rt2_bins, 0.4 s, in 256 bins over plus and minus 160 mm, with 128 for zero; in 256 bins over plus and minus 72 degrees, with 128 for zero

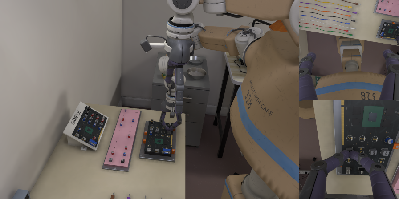R 253 -378 50, 0 0 -100, 98 -21 0, 0, tips 0 -7 146, 0 7 147. L 347 8 470, 0 0 -100, 0 -100 0, 126, tips 0 75 146, 0 -74 147. Base. Camera 493 626 848, -12 -83 -54, -99 11 6

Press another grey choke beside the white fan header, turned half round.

0 128 129 119 128 128 128 255 128 139 122 128 112 118 128 129 128 128 128 128 0 128 128 128 128 128 128 128 128 128
